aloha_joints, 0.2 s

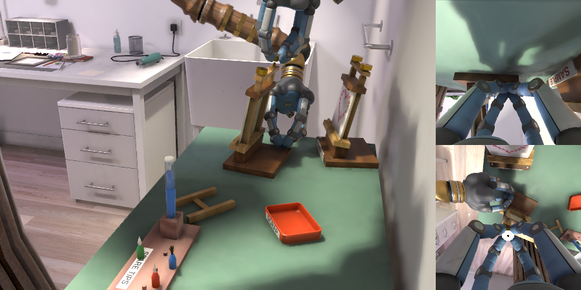R joints -13 73 -90 60 85 -81 -159, 595 297 1079, -16 5 -99, -62 -79 6, 21, tips 0 -21 178, 20 0 179, 0 20 178, -20 -1 179. L joints 56 42 -80 49 93 -82 -160, 625 311 855, -11 -74 -67, 77 36 -52, 3, tips 0 11 175, 10 -1 176, -1 -12 177, -11 0 177. Torso joints 585. Camera 555 -733 1283, -8 92 -39, 100 9 1
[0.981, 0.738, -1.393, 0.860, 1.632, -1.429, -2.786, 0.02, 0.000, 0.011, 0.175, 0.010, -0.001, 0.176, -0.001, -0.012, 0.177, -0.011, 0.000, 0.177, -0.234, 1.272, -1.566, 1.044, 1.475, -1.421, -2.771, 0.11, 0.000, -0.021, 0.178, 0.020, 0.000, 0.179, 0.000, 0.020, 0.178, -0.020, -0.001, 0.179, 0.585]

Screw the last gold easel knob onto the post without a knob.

[0.977, 0.737, -1.392, 0.853, 1.632, -1.428, -2.790, 0.00, 0.000, 0.010, 0.175, 0.004, 0.000, 0.173, 0.000, -0.003, 0.172, -0.004, 0.000, 0.172, -0.237, 1.264, -1.567, 1.038, 1.470, -1.414, -2.774, 0.03, 0.000, -0.014, 0.175, 0.007, 0.000, 0.172, -0.001, 0.010, 0.173, -0.008, -0.001, 0.172, 0.585]
